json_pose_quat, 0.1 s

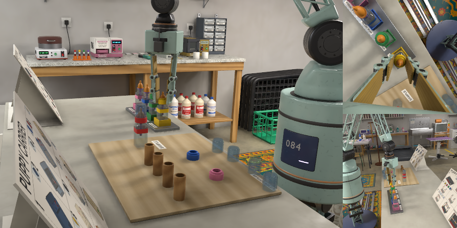R 350 -442 119, 0 0 -100, -47 88 0, 36. Base. Camera 1223 564 418, -65 -71 -26, -74 67 3
{"arm": {"position": [0.350, -0.442, 0.119], "rotation": [0.000, 0.243, -0.970, 0.001], "gripper": 0.036}, "base": [0.000, 0.000, 0.000]}

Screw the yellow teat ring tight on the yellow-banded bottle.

{"arm": {"rotation": [0.000, 0.263, -0.965, 0.001], "gripper": 0.050}}
